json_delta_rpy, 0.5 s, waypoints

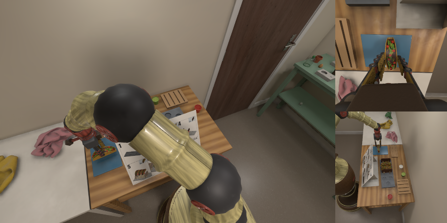R 452 437 107, 0 0 -100, -98 -20 0, 38. Base. Camera 49 179 887, 58 -16 -80, -26 -97 1

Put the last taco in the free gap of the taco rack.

{"arm": {"position": {"x": 0.4, "y": 0.5, "z": 20.6}, "grip": 0.27}, "base": {"forward": -0.1, "left": 0.2, "turn_left": 0.0}}
